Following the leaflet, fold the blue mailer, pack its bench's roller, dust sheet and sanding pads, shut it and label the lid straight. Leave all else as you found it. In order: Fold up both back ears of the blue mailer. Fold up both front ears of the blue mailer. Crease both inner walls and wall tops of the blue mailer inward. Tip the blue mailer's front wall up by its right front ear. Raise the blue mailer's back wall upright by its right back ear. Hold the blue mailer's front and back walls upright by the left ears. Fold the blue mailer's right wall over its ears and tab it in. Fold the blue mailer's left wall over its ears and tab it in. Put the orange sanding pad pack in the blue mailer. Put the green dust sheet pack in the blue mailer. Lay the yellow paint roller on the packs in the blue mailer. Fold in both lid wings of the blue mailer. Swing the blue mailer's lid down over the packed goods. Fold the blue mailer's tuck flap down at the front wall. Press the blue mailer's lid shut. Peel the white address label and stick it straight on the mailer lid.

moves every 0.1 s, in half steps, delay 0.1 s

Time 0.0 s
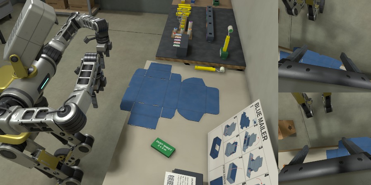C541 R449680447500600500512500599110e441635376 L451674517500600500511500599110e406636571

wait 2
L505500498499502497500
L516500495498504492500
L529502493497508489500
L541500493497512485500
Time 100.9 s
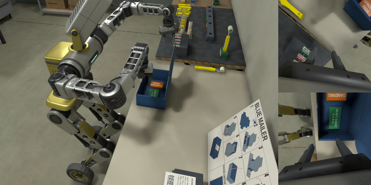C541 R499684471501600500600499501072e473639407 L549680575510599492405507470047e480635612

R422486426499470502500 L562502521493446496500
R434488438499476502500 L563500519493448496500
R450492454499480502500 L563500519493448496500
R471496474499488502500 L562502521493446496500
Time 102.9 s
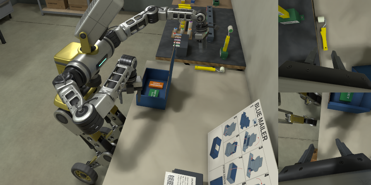C541 R488680440500600500599500511072e454639379 L602681554521597491446504416047e519633583

R498498503 L495498504
hold
hold
hold
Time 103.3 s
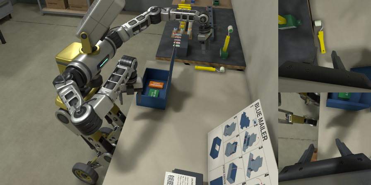C541 R487680439500600500600500510072e453639377 L603681552521597491445504417047e523633580

hold
hold
L508516502498490499500
L514534503497478498500
L519548506496468500500
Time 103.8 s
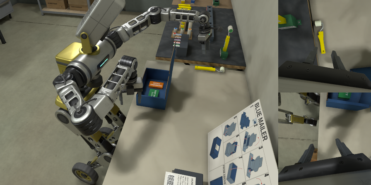C541 R487680439500600500600500510072e453639377 L603682552522597491447504415047e523633580

L523552508494462499500
L519546506495468497500
L514532503497478498500
L508518502498488499500
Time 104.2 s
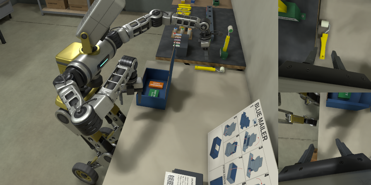C541 R488680439500600500600500510072e453639377 L608693554525597493470501405047e525637578

L504508500500494500500
hold
L500500500
hold
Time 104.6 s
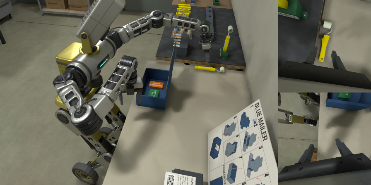C541 R488680439500600500600500510072e453639377 L609695554525597494476500403047e526638577

hold
L504528497
L507558495
L511576492
L511578492
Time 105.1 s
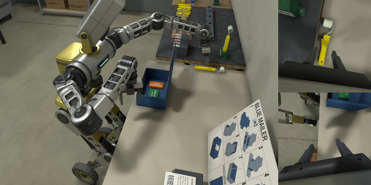C541 R488680439500600500600500510072e453639377 L610704553525597494476500403047e527641576

L507566495
L505544498
L504520500
hold
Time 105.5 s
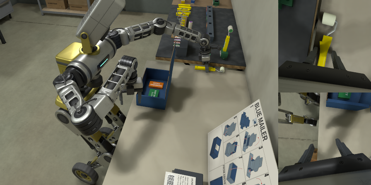C541 R488680439500600500600500510072e453639377 L612716552525597494476500403047e530647573

L500500500
hold
L500500500500498500471
hold
hold
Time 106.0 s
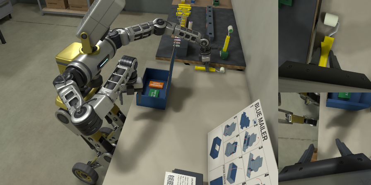C541 R488680439500600500600500510072e453639377 L612716552525597494477500403027e530648573

hold
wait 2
L495470502
L489436503
L479412504500502500500
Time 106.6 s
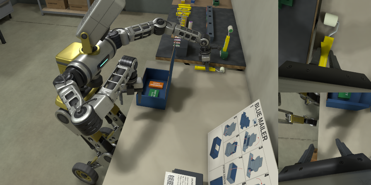C541 R488680439500600500600500510072e453639377 L612714552525597494477500403027e529647574

L467406509500506500500
L445416520500510500500
L424432529499516502500
L413448532499520502500
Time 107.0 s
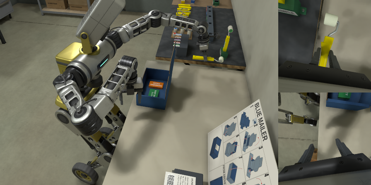C541 R488680439500600500600500510072e453639377 L604695555526596493472501404027e522638584

L406456532499522502500
L404460533501522503500
L405460534502522501500
L405460534500522500500
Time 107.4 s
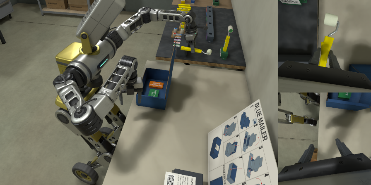C541 R488680439500600500600500510072e453639377 L584684562524596489458500409027e507642601

L403458535499522502500
L404458536501522503500
L404460533501524503500
L401464525501526503500
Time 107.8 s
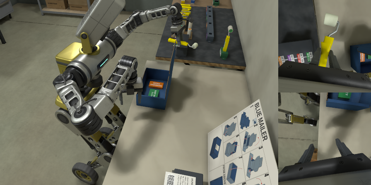C541 R488680439500600500600500510072e453639377 L563674569522596485443501418027e494653610

L399468517501530503500
L399478496501534503500e461524512
L403490477499540502500e453506515
L408502455499546502500e453494515
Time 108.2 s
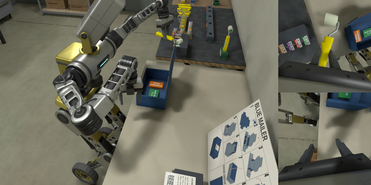C541 R488680439500600500600500510072e453639377 L541668572519596481427501432027e485662613

L414510436501548503500e469490510
L434518417501548503500e495488504
L456526402498546503500
L479530394498542503500
